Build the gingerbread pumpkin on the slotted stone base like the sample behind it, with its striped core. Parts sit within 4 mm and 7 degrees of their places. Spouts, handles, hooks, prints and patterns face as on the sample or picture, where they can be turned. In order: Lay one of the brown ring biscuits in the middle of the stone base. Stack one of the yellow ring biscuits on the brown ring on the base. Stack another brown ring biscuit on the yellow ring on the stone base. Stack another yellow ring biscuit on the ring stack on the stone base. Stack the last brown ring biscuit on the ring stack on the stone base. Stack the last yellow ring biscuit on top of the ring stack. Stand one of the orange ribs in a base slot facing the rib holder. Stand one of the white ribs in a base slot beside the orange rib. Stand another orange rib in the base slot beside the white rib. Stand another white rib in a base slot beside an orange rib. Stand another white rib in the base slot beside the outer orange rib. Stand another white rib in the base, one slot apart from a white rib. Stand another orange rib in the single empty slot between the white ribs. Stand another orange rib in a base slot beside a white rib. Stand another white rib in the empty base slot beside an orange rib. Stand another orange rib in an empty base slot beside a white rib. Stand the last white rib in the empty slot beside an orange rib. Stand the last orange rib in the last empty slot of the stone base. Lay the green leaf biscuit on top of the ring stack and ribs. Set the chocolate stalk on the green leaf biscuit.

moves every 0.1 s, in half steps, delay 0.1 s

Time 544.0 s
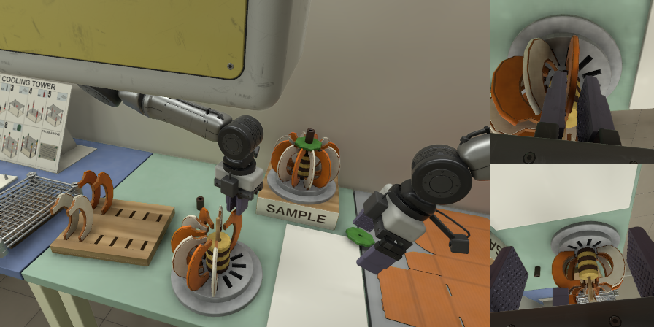C531 R558599343467594509474500403094e623497312 L499607378500600500586500449014e425546407

L407456509500488500506e410480521
L375488511499484502500
L369500511499484502500
L371506510500484500500
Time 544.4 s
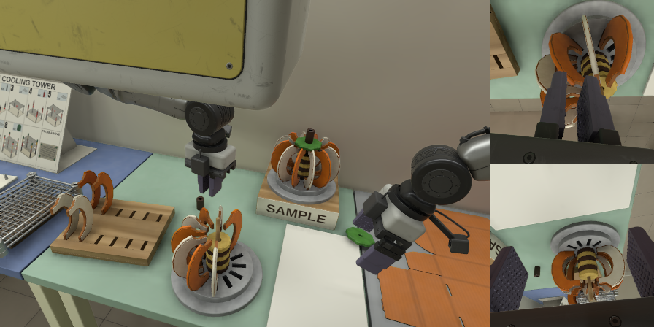C531 R558599343467594509474500403094e623497312 L480599380500600500590500457018e409542412

L369508511500484500500e366466482
L369508511500484500500e368458478
L369508512500484500500e371450471
L369508511500482500500e372444460
